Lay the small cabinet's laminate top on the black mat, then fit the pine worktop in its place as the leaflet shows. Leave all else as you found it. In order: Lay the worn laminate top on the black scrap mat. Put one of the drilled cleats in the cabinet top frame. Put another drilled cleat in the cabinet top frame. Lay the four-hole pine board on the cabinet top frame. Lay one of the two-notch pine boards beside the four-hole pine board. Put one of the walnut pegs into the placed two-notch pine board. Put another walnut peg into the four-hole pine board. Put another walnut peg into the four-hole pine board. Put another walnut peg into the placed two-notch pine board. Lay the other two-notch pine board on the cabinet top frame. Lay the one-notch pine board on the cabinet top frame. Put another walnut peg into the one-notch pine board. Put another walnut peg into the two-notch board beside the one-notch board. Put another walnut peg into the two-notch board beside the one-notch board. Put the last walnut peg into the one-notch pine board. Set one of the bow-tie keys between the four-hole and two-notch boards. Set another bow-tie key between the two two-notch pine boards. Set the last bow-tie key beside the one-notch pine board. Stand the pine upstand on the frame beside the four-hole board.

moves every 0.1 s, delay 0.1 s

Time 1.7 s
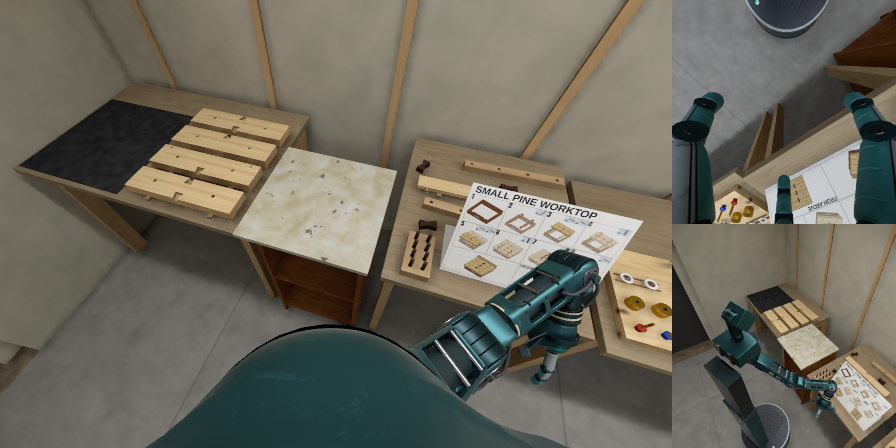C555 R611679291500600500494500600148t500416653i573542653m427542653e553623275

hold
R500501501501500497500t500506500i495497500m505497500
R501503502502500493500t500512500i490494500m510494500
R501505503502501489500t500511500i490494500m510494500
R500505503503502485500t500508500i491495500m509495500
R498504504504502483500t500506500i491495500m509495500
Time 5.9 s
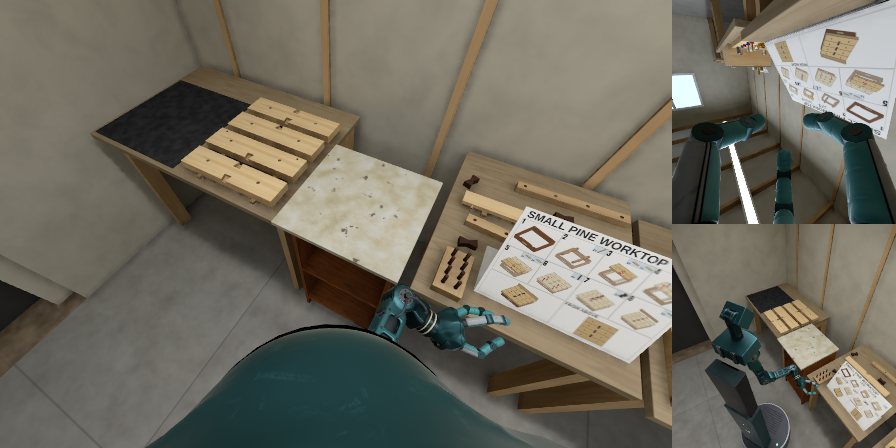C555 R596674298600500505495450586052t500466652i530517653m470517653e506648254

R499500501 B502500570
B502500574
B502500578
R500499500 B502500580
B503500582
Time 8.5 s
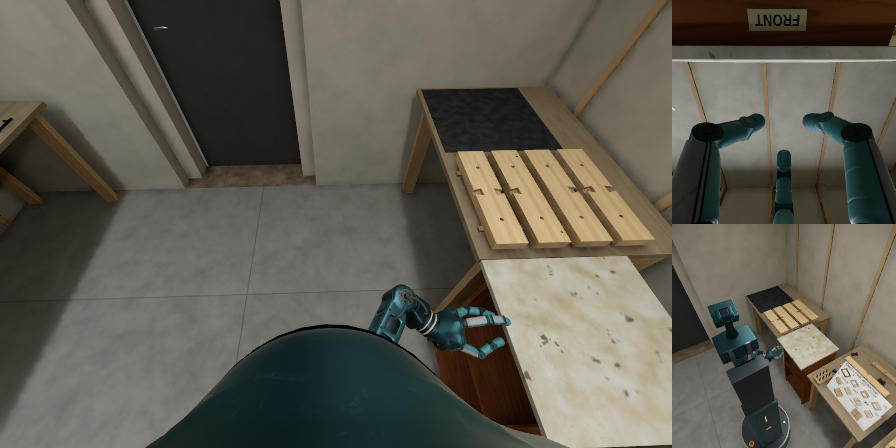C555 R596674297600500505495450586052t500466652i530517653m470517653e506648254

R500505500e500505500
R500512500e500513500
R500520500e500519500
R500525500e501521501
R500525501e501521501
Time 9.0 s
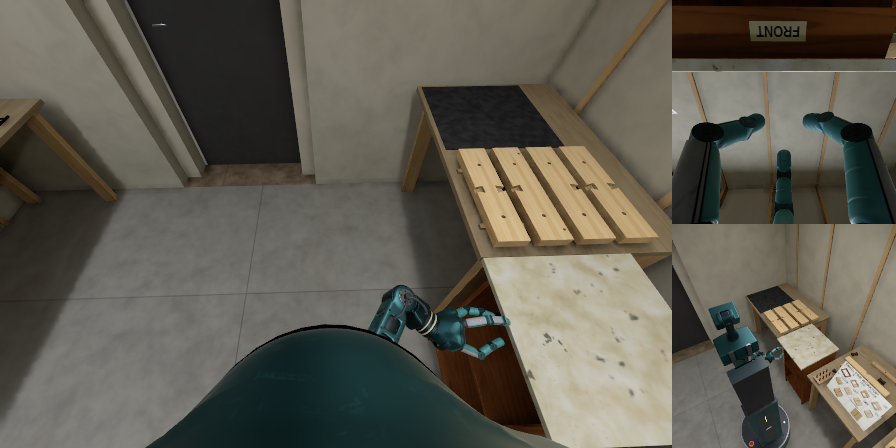C555 R596675297600500505495450586052t500466652i530517653m470517653e506648254

R500522500e500521501
R500521500e500520500
R500519500e500520500
R500519500e500520500
R499519500e500520500
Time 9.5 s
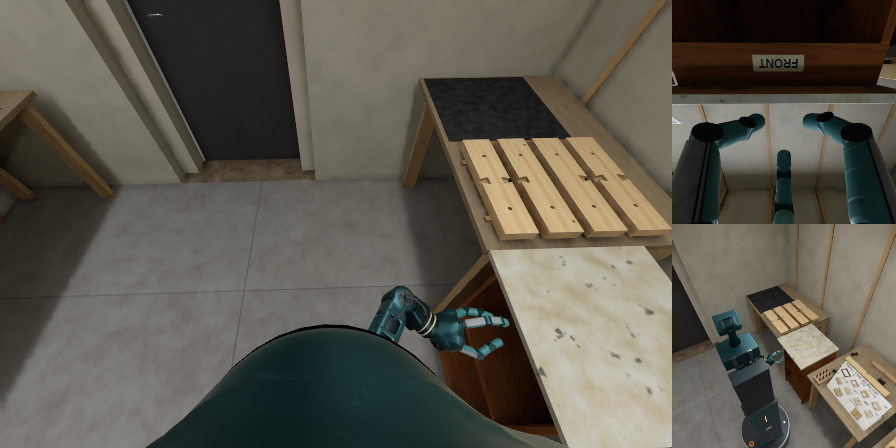C555 R596676297600500505495450586052t500466652i530517653m470517653e506648255

R499519500e500520499
R500514500e499521498
R501507500e499514498
hold
hold
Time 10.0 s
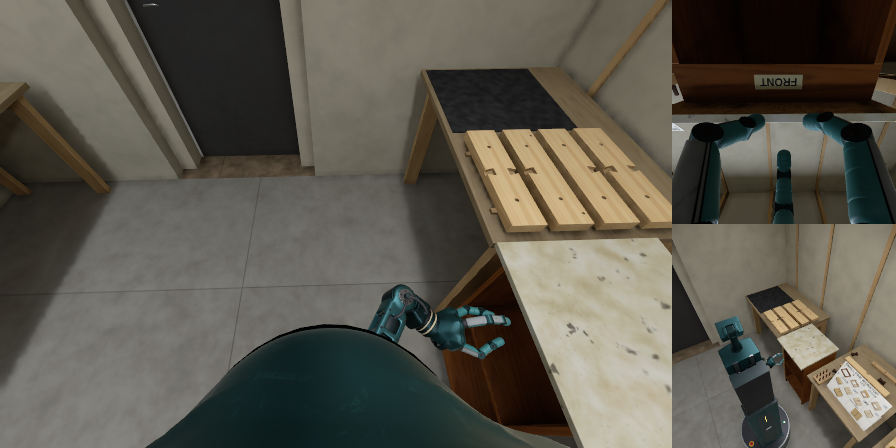C555 R596674297600500506495450586052t500466652i530517653m470517653e506648254

hold
hold
R510500497
R520499495500501500500
R525498495
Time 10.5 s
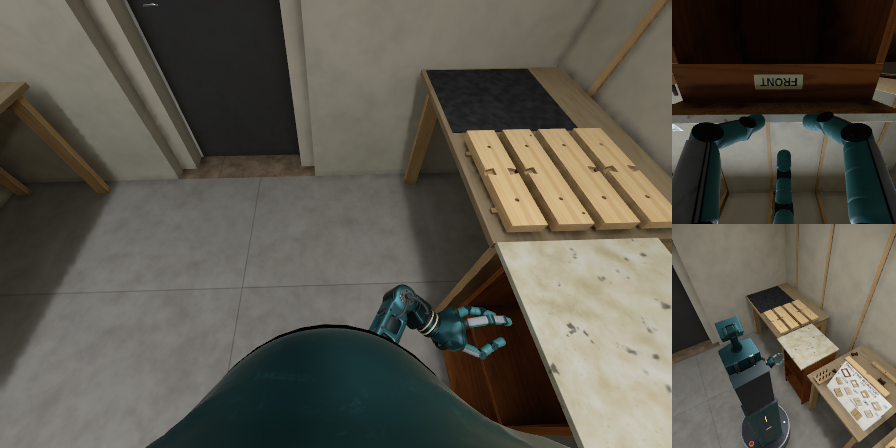C555 R598674297600500506495450586052t500466652i530517653m470517653e506648254

R526498496500501500500
R525499498
R524500500
R523500501
R523500500
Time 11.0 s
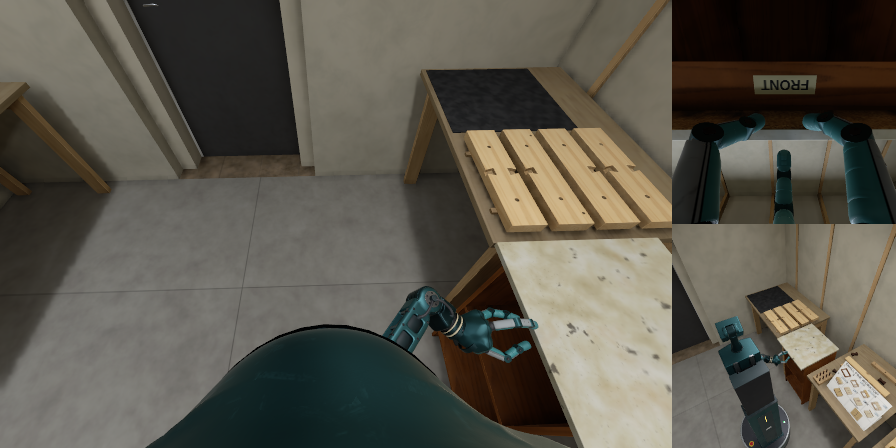C555 R612673295600500504496450587052t500466652i530517653m470517653e513646259

R521500500
R518500501
R510500501
R503500500
hold
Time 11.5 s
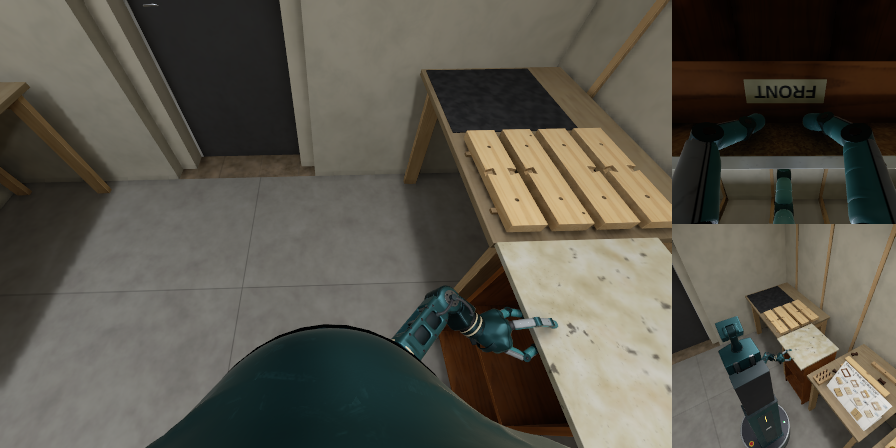C555 R622673296600500504496450587052t500466652i530517653m470517653e519644264

Rt500503500i497498500m503498500
Rt500508500i492496500m508496500
Rt500512500i489494500m511494500
Rt500512500i489494500m511494500
Rt500512500i489494500m511494500
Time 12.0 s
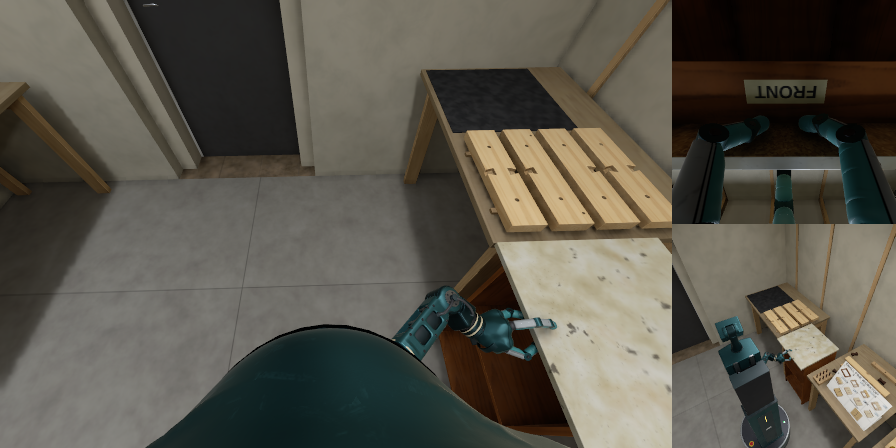C555 R622673296600500504497450587037t500473653i523513653m477513653e519644264

Rt500503498i494497497m507496496
Rt500509494i486492490m517490489
Rt500516489i478488483m527484480
Rt500516490i479488484m529483479
Rt500514491i479488484m530483479
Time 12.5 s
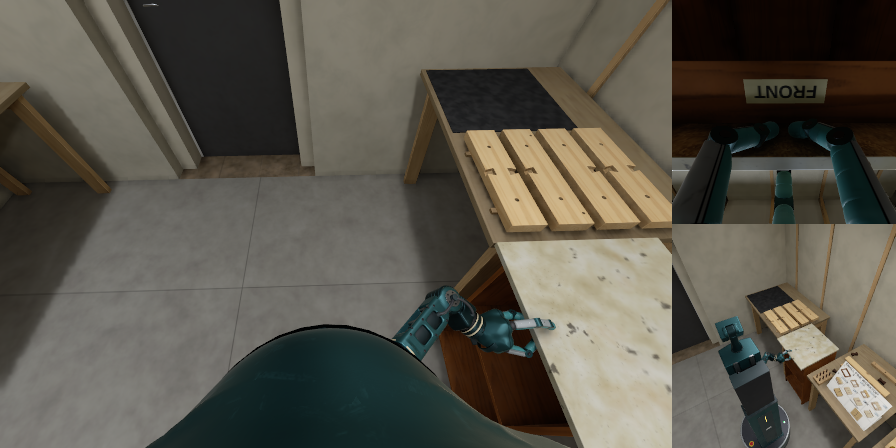C555 R622673296600500504497450587017t500486649i512507649m480511652e519644264

Rt500512493i480489486
R498499500
hold
R497499500
R493497500
R487495500
R479494500
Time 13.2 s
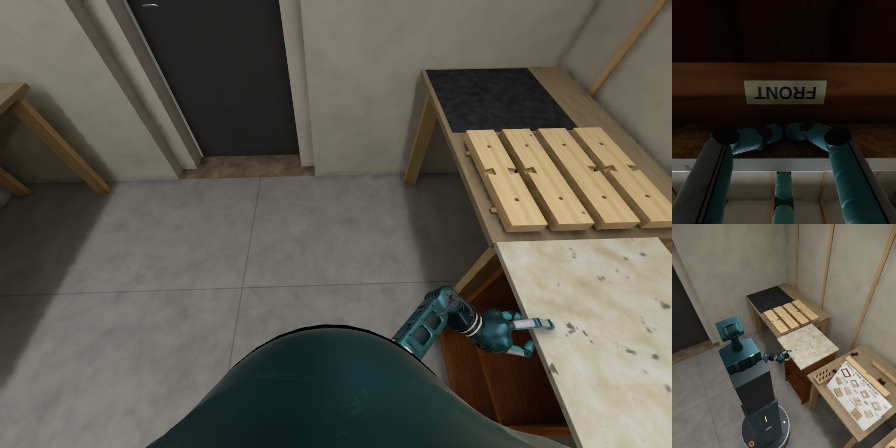C555 R620673295600501504497450587015t500488647i510506648m480512652e518644263

R473494500
R471494499
R473495499
R479497499
R485499500t500510494i482490486m530482480
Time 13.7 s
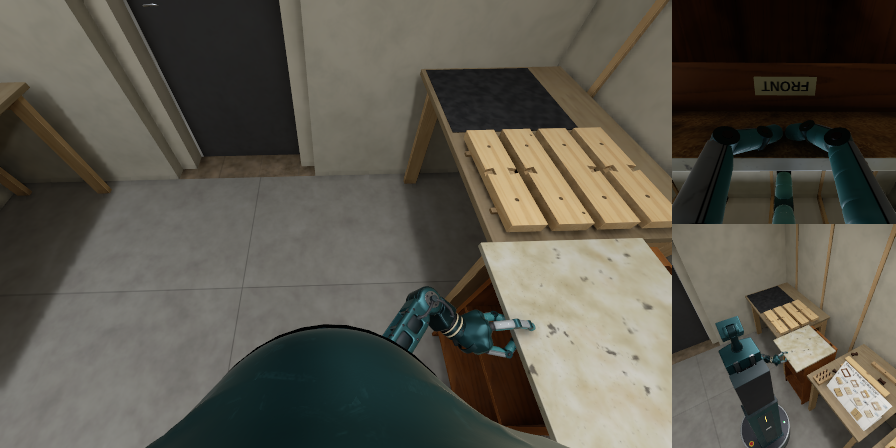C555 R609673295600501504497450587014t500489647i510506648m479512652e511647258

Rt500503497i490494492m523487486
Rt500490503i505503501m507496496
Rt500481505i517510504m495503499
Rt500480506i518511505m493504500
Rt500487503i517510504m492505501
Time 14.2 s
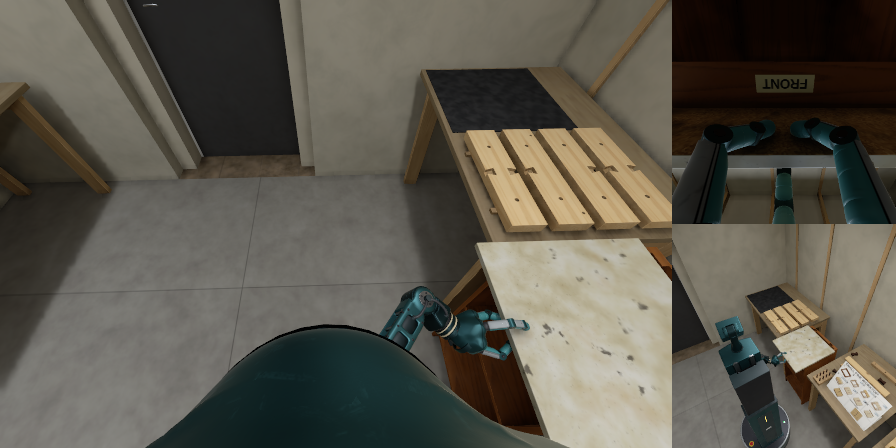C555 R607673295600500504497450587032t500475651i519511650m478513651e510647257

Rt500496501i507504501m496502501
Ri501500500
hold
Ri498499500
hold
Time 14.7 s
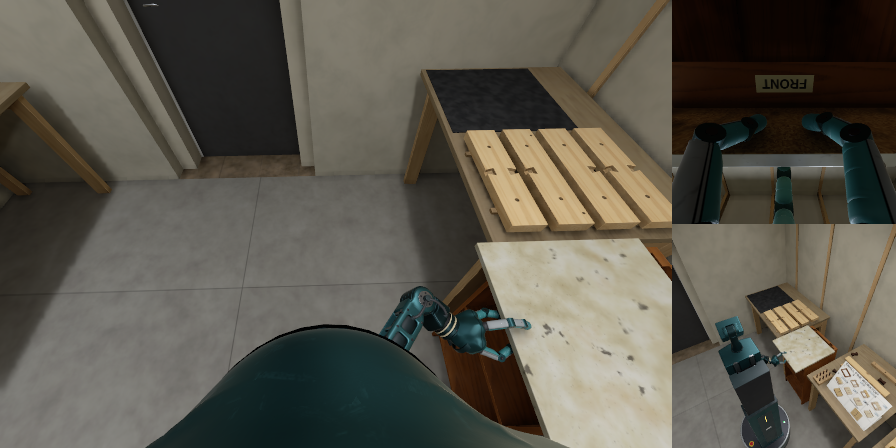C555 R607673295600500504497450587048t500468653i528516653m472516652e510647257

hold
hold
R507500500
R514500500
R518500501
R518500502
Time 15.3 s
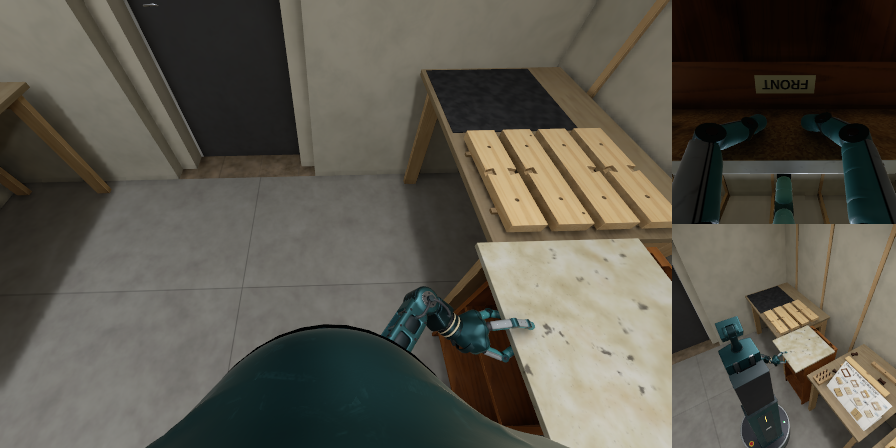C555 R610673295600500504497450587048t500468653i528516653m472516652e512647258

R518500501
R517500501
R516500501
R514500501
R508499501
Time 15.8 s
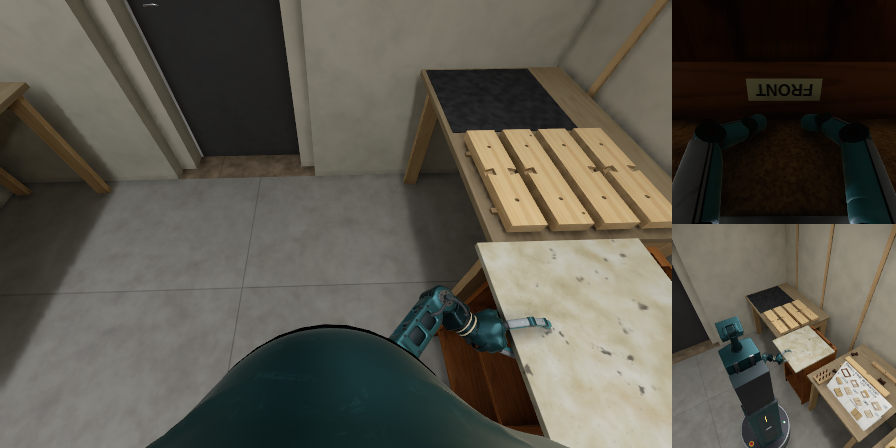C555 R619673296600500504497450587048t500468653i528516653m472516652e518645263

R502500500
hold
Rt500504500i497498500m502499500
Rt500509500i492496500m507496500
Rt500512500i490494500m510494500
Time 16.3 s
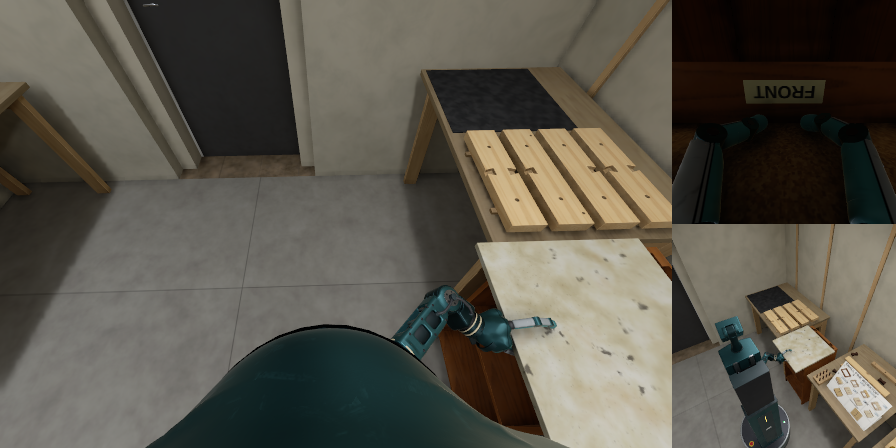C555 R621673296600500504497450587044t500470653i526515653m473516652e519644264

Rt500506500i495497500m509495500
Rt500504500i495497500m502499500
R500500500t500505497i494496496m507496496
Rt500511495i487492493m514492492
Rt500513493i484491490m519489489
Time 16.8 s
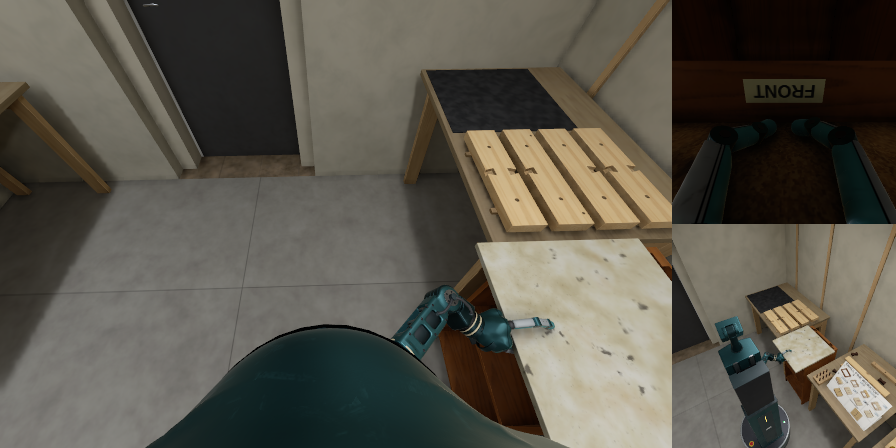C555 R622673296600500504496450587023t500482651i515509651m480512652e519644264

Rt500513493i484491490m522487487
Rt500506497i491495495m516491492
Ri491495495m517490491
Ri492496496m516491492
R499499500500500498500
R499498500500500497500t500504498
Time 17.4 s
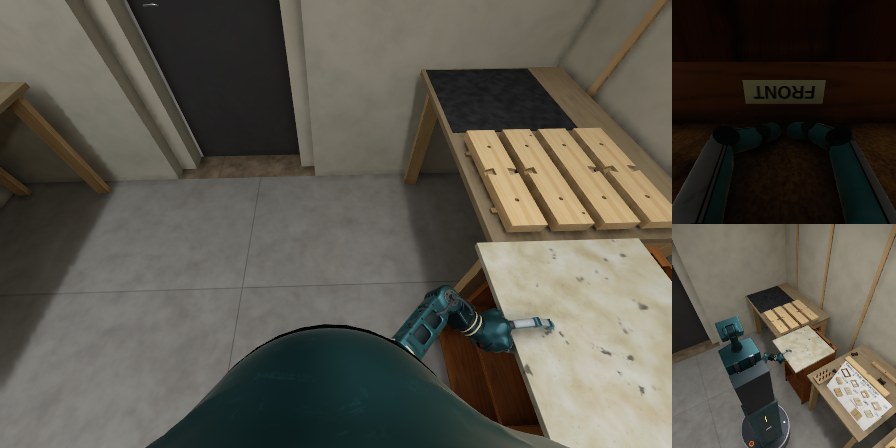C555 R621673296600500504496450587017t500486649i512507649m480512652e519644264

R500497500500500496500
R499496500500500496500t500507497i490494494m519489490
R499495500501500496500t500508496i488493493m520488489
R499494500501500495500t500509495i487493492m521488488
R499493500501500495500
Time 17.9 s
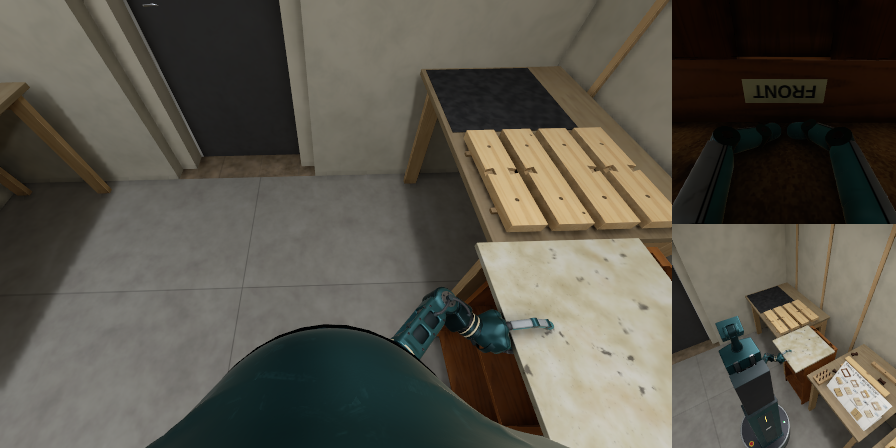C555 R621673296600494504493450587017t500487649i512507649m480512652e519644264

R499492500501501495500t500507496m520488489
R499491500501501494500
R499490501501500494500
R499491500501500494500t500508496m521488488
R499491500501500494500m522487487
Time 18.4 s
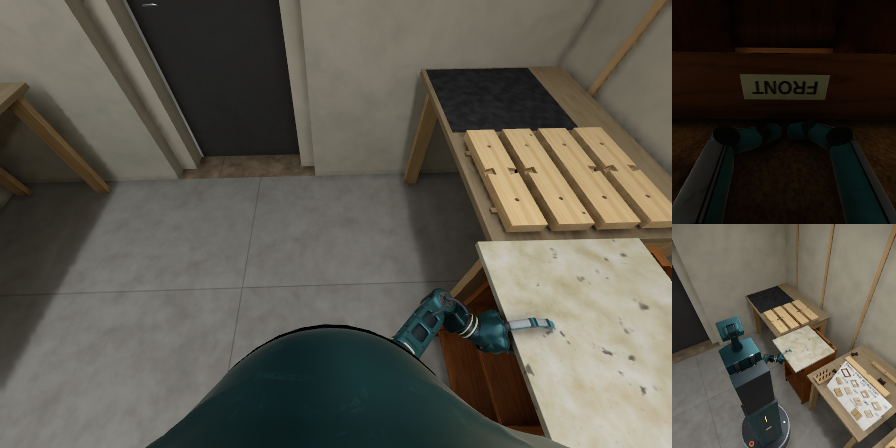C555 R621672296599487504490451587017t500488648i512507649m479512652e520643265

R500483500501500494500t500508496i486492492
R500476500501500493500
R499471500502500491500m523487487
R499468499502500488500i485492491
R499466499503501485500
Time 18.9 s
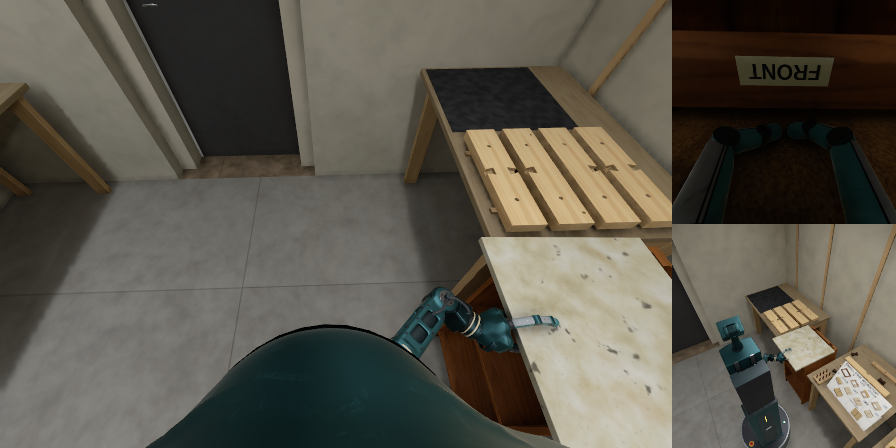C555 R620667296599486505489452587017t500488648i512507649m479512652e518644263

R499466498503501483500
R499470497502501483500
R500477497t500509495i485491491m524486486
R500483497500501485500
Ri484491490
